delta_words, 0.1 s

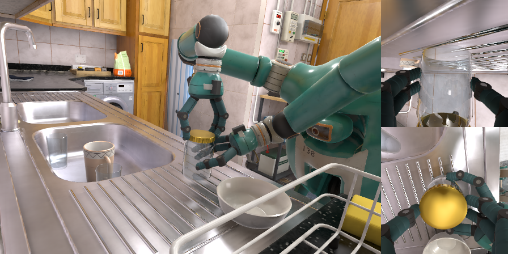R 42 171 581, 0 100 0, 85 0 53, 64, tips 0 -43 145, 12 38 146, -12 38 146. L 46 240 582, -89 45 -4, 5 0 -100, 67, tips 0 44 145, 12 -40 147, -12 -41 147. Camera 417, 2 26 96, 100 -9 0

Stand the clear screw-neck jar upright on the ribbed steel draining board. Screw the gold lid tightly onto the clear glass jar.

R right 1 down 3 near 2 cw 28 close 15t500525496i500481497m500481497 L left 1 close 15t500475496i500520497m500521497
